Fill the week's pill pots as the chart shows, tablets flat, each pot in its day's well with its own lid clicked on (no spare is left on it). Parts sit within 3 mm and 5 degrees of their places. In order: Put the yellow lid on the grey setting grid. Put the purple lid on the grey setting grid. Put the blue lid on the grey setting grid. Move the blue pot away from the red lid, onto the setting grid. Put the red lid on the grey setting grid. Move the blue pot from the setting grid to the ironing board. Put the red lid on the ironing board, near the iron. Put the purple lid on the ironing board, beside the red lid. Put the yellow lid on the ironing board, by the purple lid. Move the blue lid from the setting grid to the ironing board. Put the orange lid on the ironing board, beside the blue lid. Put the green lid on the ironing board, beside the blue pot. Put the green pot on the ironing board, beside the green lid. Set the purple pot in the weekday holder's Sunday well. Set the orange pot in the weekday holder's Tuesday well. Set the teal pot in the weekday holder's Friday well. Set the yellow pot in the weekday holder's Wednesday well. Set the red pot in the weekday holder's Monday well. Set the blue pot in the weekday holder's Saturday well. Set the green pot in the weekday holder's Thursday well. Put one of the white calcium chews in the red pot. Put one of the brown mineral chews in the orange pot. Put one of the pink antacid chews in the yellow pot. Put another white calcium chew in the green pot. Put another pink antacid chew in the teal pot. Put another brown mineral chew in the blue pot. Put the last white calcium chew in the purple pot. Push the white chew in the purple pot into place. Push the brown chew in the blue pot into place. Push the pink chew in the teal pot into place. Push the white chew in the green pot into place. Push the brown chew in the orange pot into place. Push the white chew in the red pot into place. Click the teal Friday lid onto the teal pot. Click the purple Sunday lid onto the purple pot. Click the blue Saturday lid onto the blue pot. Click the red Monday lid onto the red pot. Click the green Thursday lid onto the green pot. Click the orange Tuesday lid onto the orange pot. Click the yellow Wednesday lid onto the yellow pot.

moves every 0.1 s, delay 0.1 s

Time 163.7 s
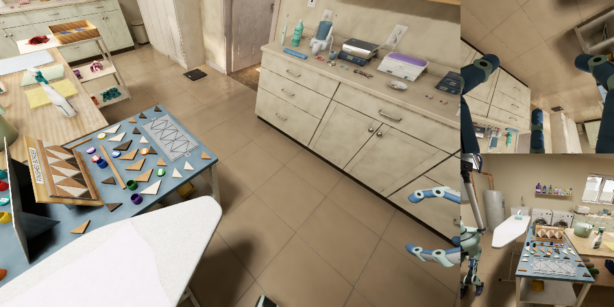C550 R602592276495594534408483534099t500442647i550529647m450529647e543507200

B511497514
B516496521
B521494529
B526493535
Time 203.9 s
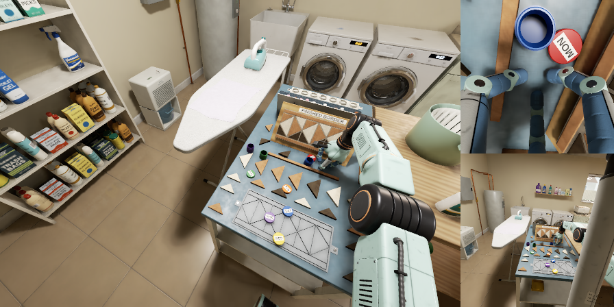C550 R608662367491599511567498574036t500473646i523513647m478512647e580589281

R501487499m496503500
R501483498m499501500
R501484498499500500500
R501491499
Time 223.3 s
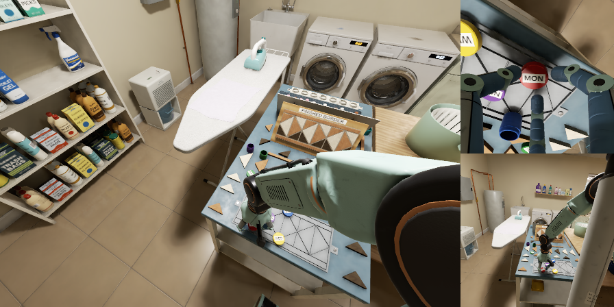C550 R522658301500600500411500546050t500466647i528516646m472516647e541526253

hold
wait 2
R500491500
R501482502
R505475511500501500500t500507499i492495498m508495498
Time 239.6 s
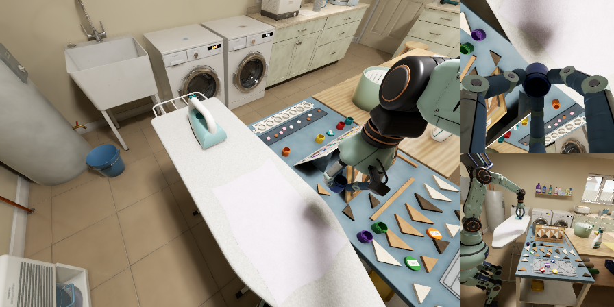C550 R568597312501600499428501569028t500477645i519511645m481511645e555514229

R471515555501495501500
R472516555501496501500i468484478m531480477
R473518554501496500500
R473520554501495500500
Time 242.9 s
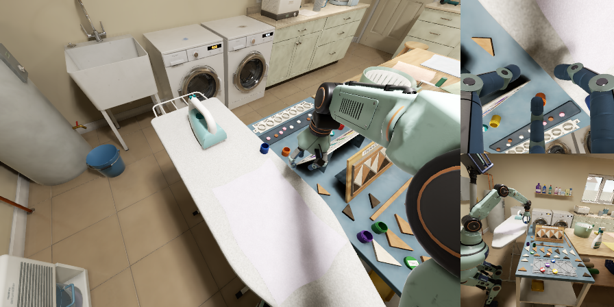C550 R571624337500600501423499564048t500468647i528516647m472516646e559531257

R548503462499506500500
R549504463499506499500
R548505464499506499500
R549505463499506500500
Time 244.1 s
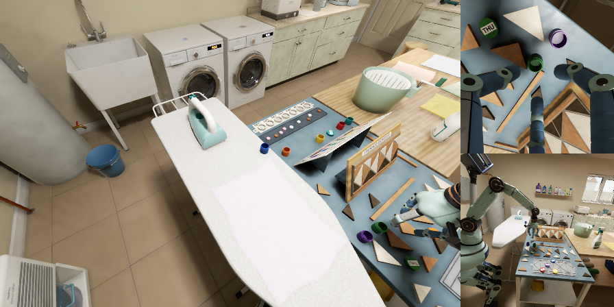C550 R637632288499600500445499583048t500468647i528516647m472516646e582527237

R549510464500506499500
R550511464500506499500
R548511465499507499500
R549513464499507499500
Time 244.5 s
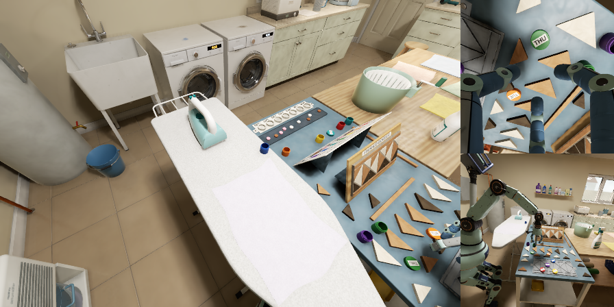C550 R659637272500600500454500589048t500468647i528516647m472516646e594532234

R548513465500506499500
R547514465500506499500
R547516464500506499500
R545519464500506499500
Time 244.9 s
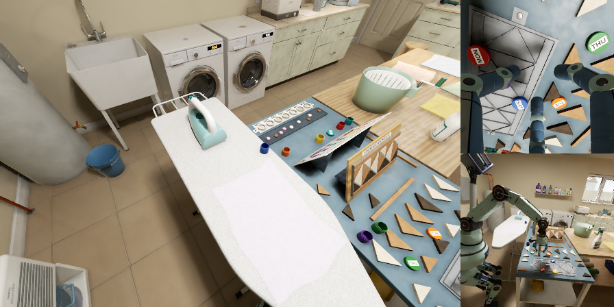C550 R680643256500600500462500592048t500468647i528516647m472516646e608542229

R543522464499506500500
R532522471500504499500
R520520480500503499500
R509511490
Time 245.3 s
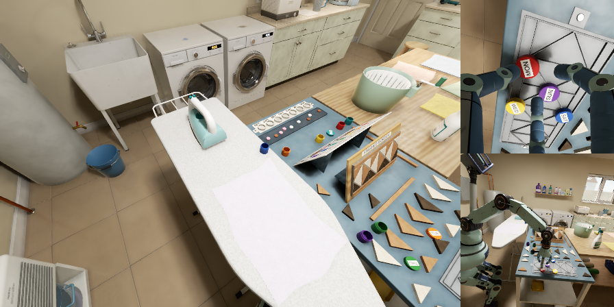C550 R694652243499600500468500595048t500468647i528516647m472516646e618553224

hold
hold
hold
R500507500
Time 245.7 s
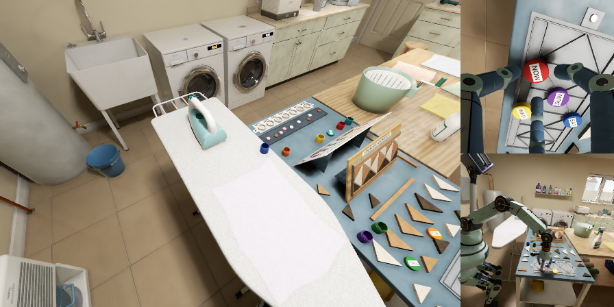C550 R695653242500600500469500595048t500468647i528516647m472516646e619554224

R501513500
R501515500
R500513500t500506500i494497500m504498501
R500510500t500501499i498499499m501500500
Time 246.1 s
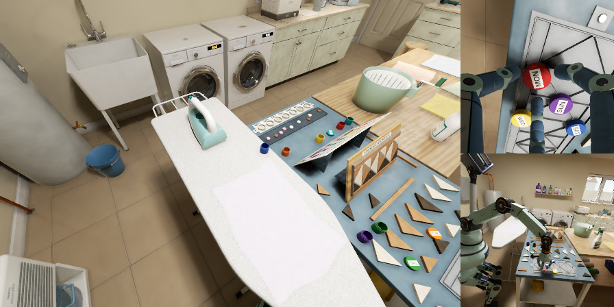C550 R695659242500600500469500595046t500470647i527515647m473516646e620557225

R500507500t500506498i492496497m507496498
Rt500504500i496498500m505497500
Rt500503501m503498501
Rt500499500i500499500m501499500
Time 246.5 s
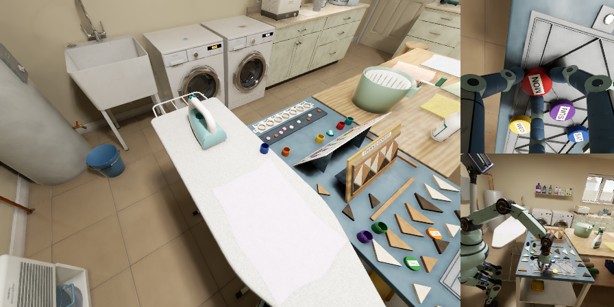C550 R695661242500600500469500595036t500474647i522513646m477513647e621558225

Rt500505497i493496496m507496496
Rt500510495i487492493m514492493
Rt500511496i486492494
R500498500
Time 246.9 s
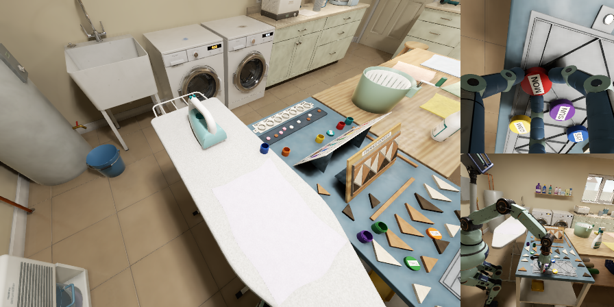C550 R695661242500600500469500595033t500474645i521512645m479512645e621558225

R499488501
R496476502500499500500m513492494
R483468507500498500500
R469464514500496500500
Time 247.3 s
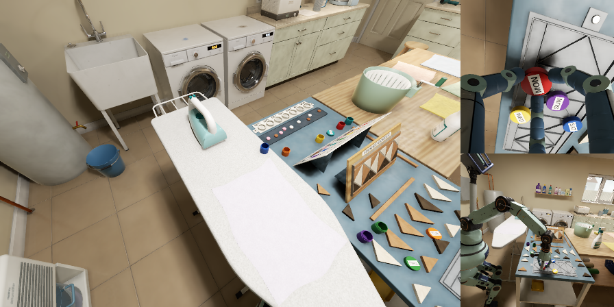C550 R692652244500600500467500594033t500474645i520512645m478512645e616551225

R456468521500495500500
R449474524500494500500
R444478526500493501500
R442482526500493501500
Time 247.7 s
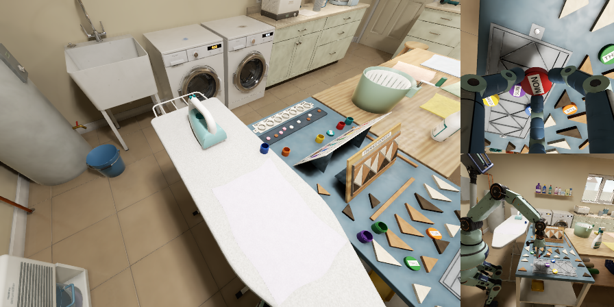C550 R670640254501600500459500591033t500474645i520511645m478512645e600534227

R442486527499493501500
R443487527499493501500
R442489527500494501500
R440490527500493501500
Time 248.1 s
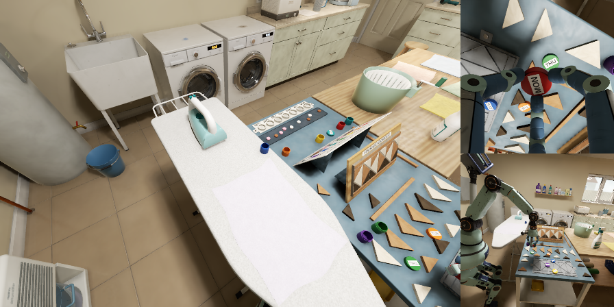C550 R645634265501600500450501587033t500474645i520511645m478512645e583523228

R441491527500493501500
R441492528500493502500
R441493527500493502500
R440494528500493501500
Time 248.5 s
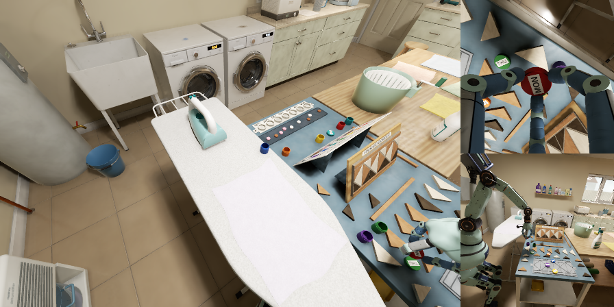C550 R619630277501600499441501581033t500474645i520511645m478512645e570517227

R441495527501493501500
R441495527501493501500
R441496528500493501500
R440496528500493501500
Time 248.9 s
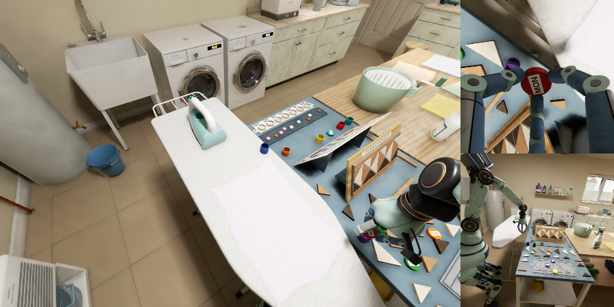C550 R593628289501600500433501574033t500474645i520511645m478512645e561514227

R441497528500493501500
R441498528500493501500
R441498528500493501500
R439498528501493501500
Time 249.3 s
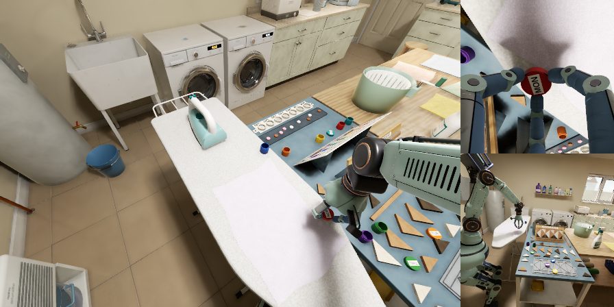C550 R567627301502600499425502566033t500474645i520511645m478512645e556515231

R441500527501493502500
R441500528500493502500
R441501528500493501500
R440501528501493501500
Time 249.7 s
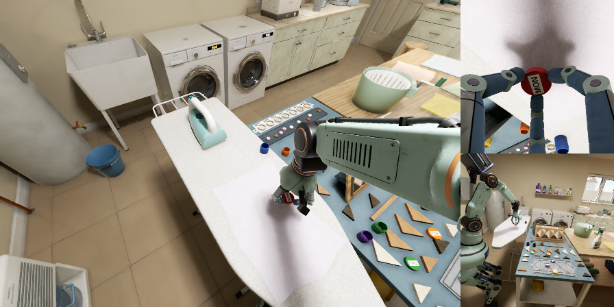C550 R541627313501600499419501558033t500474645i520511645m478512645e550519240

R439502528501493501500
R439502528500493501500
R440503528500493501500
R441504528501493501500
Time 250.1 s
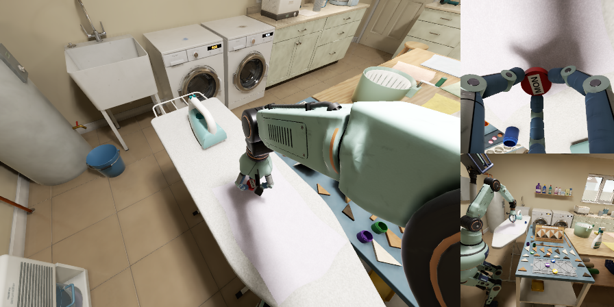C550 R514627325501600499413501549033t500474645i520511645m478512645e539526252

R440505528501493501500
R440506527500493501500
R441508527500493501500i488492494m512492494
R442510527501493500500
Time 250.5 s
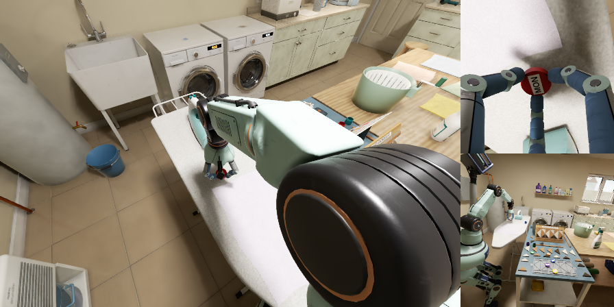C550 R488629337501600499408501540033t500474645i520511645m478512645e524539264

R450513523501494500500
R459516519501495501500
R476517512501497501500
R492516504t500508497i491494496m509494496
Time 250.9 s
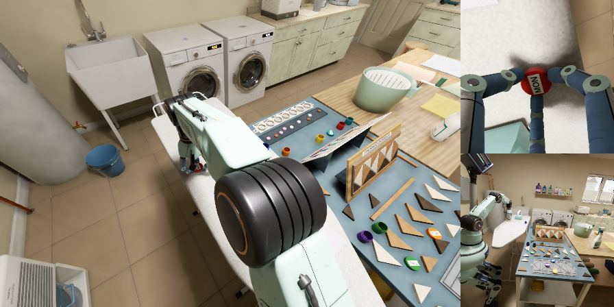C550 R471636345501600499406501533033t500474645i521511645m478512645e512555271

R498510501t500503499i497498499m503498499
Rt500499500i501501500m499501500
Rt500497500i503502500m497502500
Rt500495500i504502500m496502500
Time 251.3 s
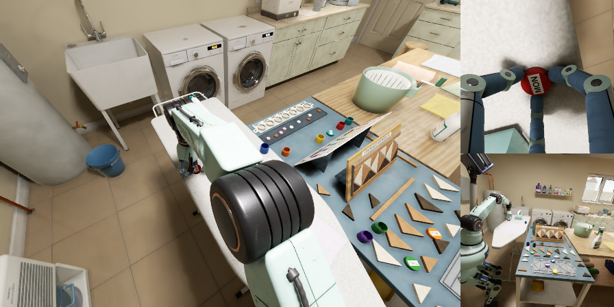C550 R470638345500600500406500533038t500472646i522512646m477513646e511556272

Rt500492500i508505500m493504500
Rt500494501i507504501m494504501
Ri505503501
Ri502502501
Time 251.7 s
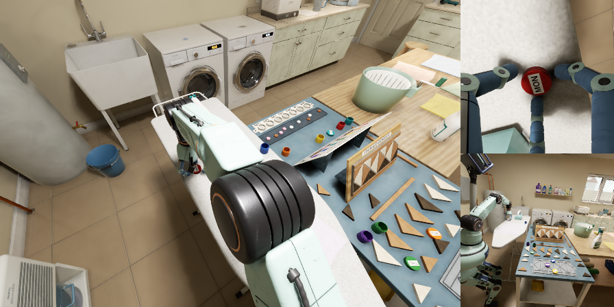C550 R470638345500600500406500533054t500464647i530517646m470517646e511556272

hold
hold
R500493500
R502485499t500501500i499500500
R509480496500501500500t500504499i495497499m505497499
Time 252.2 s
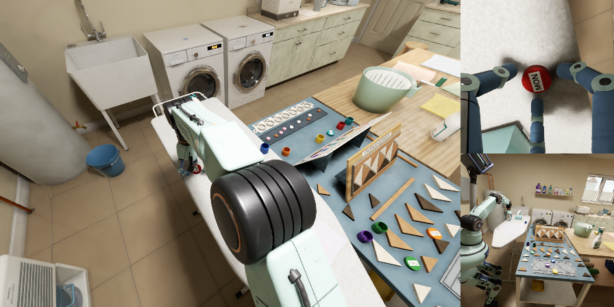C550 R470635345500600500406500533054t500465647i530518647m470517646e512554271

R520480492500502500500t500503500i498498500m503498500
R538482486500504500500t500505499i494496498m506497499
R551486482500506500500t500499500i500500501m499500500
R558488479499507500500t500500501i501501501m499501501
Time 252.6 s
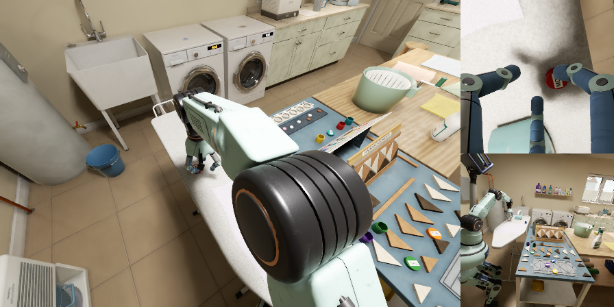C550 R485627339500600501408500538044t500469646i526515646m474515646e523540265

R559491477499507500500t500499501m498501501
R560494477499507500500
R559496478499507499500
R559497478500507499500
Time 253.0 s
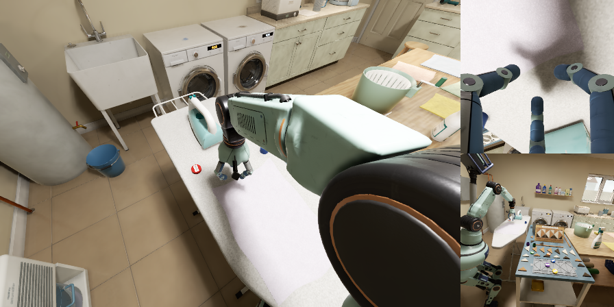C550 R512625329500600500412500548048t500468647i527516647m472516647e537528254

R560498477500507499500
R558499478499507499500
R559500478499507500500
R559500478499507500500
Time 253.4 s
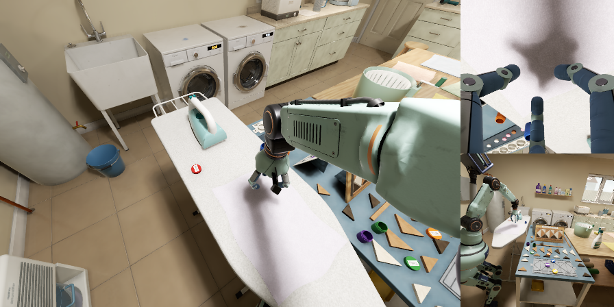C550 R538624319499600501418499557048t500468647i527516647m472516647e549520243

R558501478499507499500
R559502478500507499500
R558502479500506499500
R559502479499506499500
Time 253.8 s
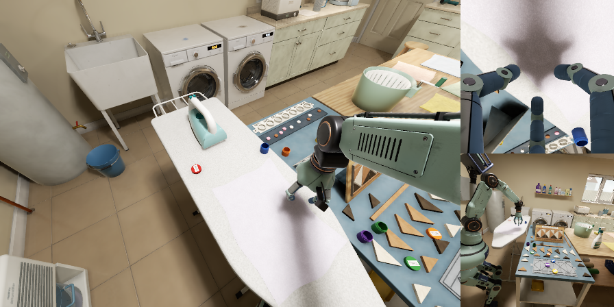C550 R564625309499600501424499565048t500468647i528516647m472516647e556517236

R559503478499507499500
R560503478500507499500
R560504478500507499500
R560505478499507499500
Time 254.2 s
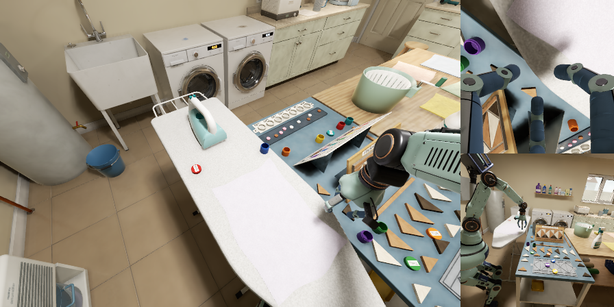C550 R590626299499600501432499573048t500468647i528516647m472516647e563517232

R559505479499507499500
R559506479500507499500
R560507478500507499500
R559507478500507499500
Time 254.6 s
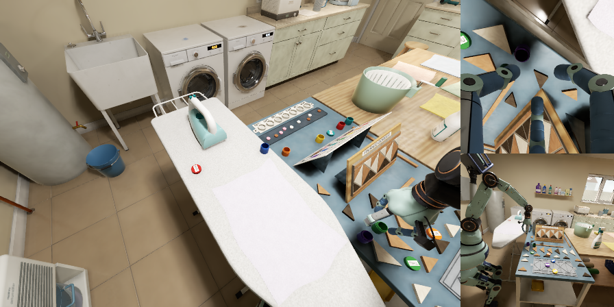C550 R616629290499600500440499580048t500468647i528516647m472516647e571519233

R560507478499507499500
R559508479499507499500
R559510479500507499500
R559511479500507499500
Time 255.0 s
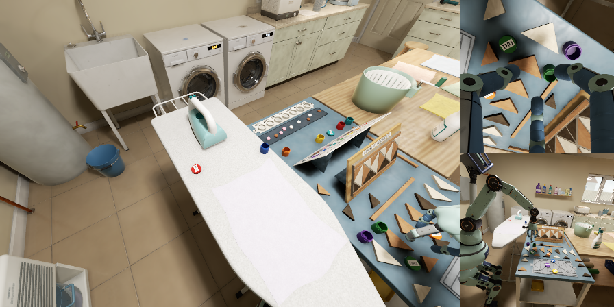C550 R642632279499600500449499586048t500468647i528516647m472516647e584526234

R559511479500506499500
R559512479500506499500
R559514478500507499500
R558517479500507499500
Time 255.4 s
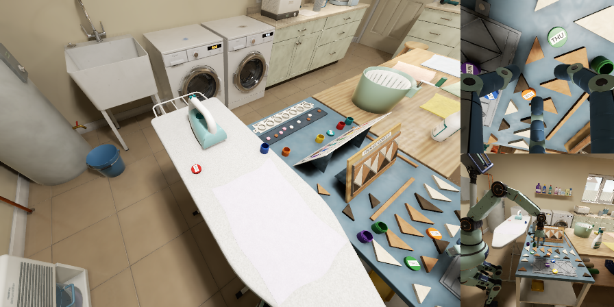C550 R668637270499600500458499591048t500468647i528516647m472516647e599537234

R558520479500507499500
R554523481500506499500
R548526483500505499500
R535528487500504499500
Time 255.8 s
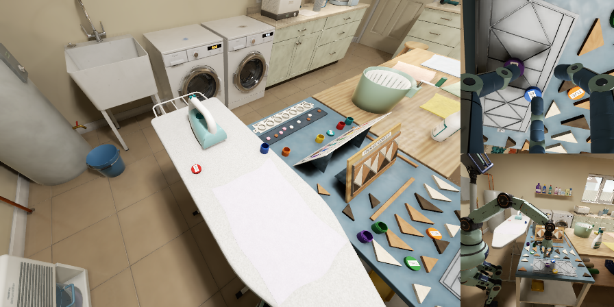C550 R691647261499600500466499594048t500468647i528516647m472516647e616555232

R520525493500503499500
R508515498
hold
hold
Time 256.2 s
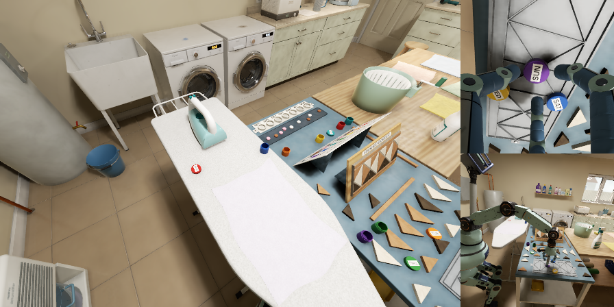C550 R697653259499600500469500595048t500468647i528516647m472516647e620562231

R500500501
R500501501
R500507500
R501512500
R501514500
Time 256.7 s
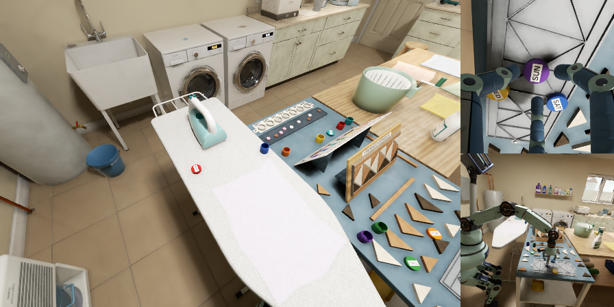C550 R697655259500600500469500595048t500468647i528516647m472516647e621563231

R500514500t500507500i495497500m505497500
R499510500t500511500m509495500
R500506500t500506500i495497500m505497500
R500503500t500504500i495497500m505497500
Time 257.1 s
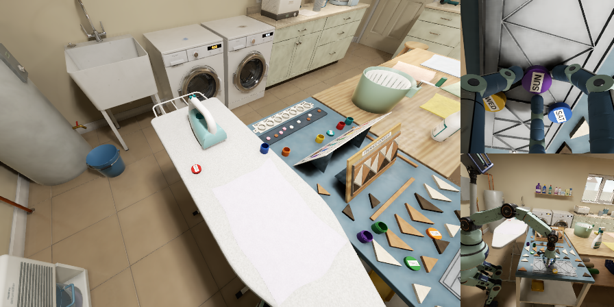C550 R697660259500600500469500595036t500475647i524514647m477513647e622565232

Rt500504498i495497498m504497498
Rt500509496i489494495m511494495
Rt500514494i483490492m516491492
R500501500i483490492m517490492
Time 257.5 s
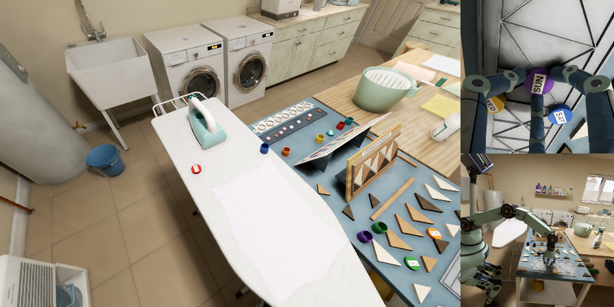C550 R697661259500600500469500595033t500477646i522513647m479512646e622565232

hold
R500499500
R499488500t500512495i485491493m514492493
R496476502t500511496i487492494m513493494
R484468508500499499500t500509497i488492495m511494496
R470466514499497500500
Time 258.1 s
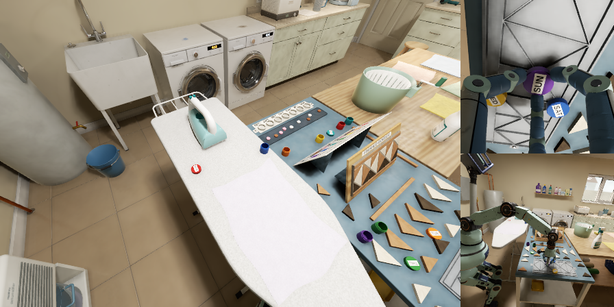C550 R695654260500600500468500595033t500477646i522513647m479512646e618558232

R458468520499497500500t500510496m512493495
R450474524500497500500t500512495i486491493m514492493
R444478526500496501500t500513494i484490492m515491492
R443482527500495501500t500514494i483490492m516491492
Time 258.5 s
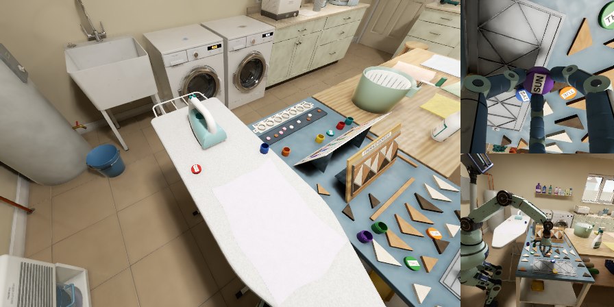C550 R676641269501600500464500593033t500477646i522513646m479512646e602540235

R443485527500496501500
R443487527500496501500
R443489527500496501500
R441490528500496501500
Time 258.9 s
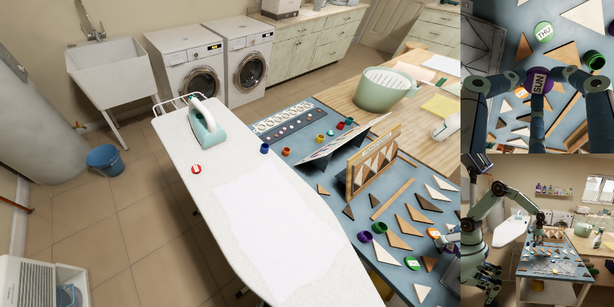C550 R650635281501600500458500591033t500477646i522513646m479512646e587529236

R442491527500496501500
R441492528500495501500
R442494527500495501500
R442494527500496501500
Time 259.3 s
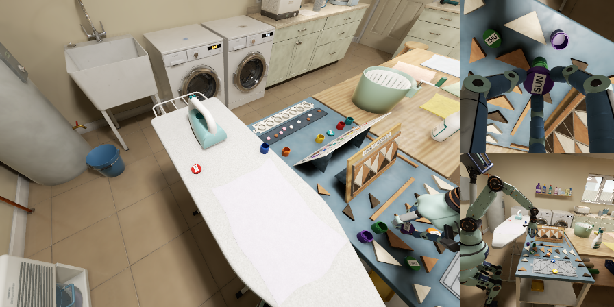C550 R625631293501600500452501588033t500477646i522513646m479512646e574523237

R442494528500496501500
R441495528500496501500
R441497528500496502500
R441497528500495501500
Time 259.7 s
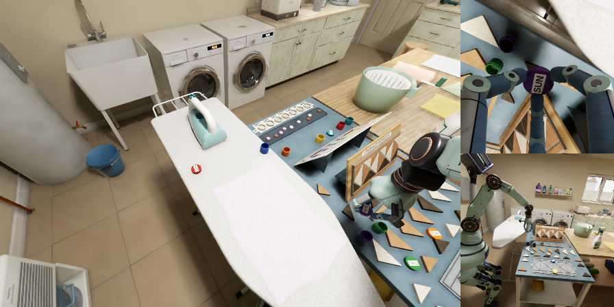C550 R599629305501600500447501585033t500477646i522513646m479512646e566521239

R442497528500495501500
R440498528500496501500
R440499529500496501500
R442499528500496501500
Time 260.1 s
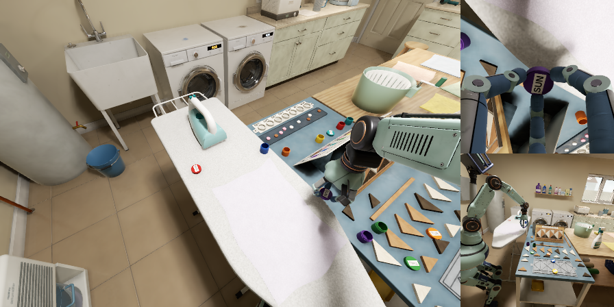C550 R573627317501600499441501581033t500477646i522513646m479512646e558522244

R441500528501496501500
R442500527501496501500i484489492
R441501528500496501500
R443502528500496501500t500512495i485490493m514492494
